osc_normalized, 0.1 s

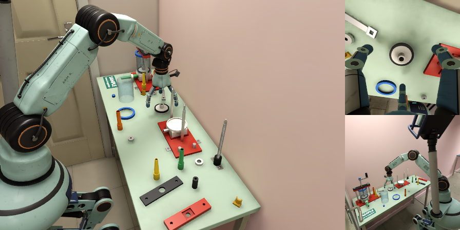R 498 261 65, 1 -1 -100, -27 -96 0, 137, tips 0 -77 147, 66 38 147, -66 38 147. Base. Camera 158 -691 741, 31 73 -60, 93 -36 3

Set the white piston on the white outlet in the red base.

[0.000, 0.004, -0.004, 0.003, 0.013, 0.014, -0.66, 0.000, 0.013, 0.001, -0.020, -0.015, 0.003, 0.022, -0.017, 0.003, 0.000, 0.000, 0.000]
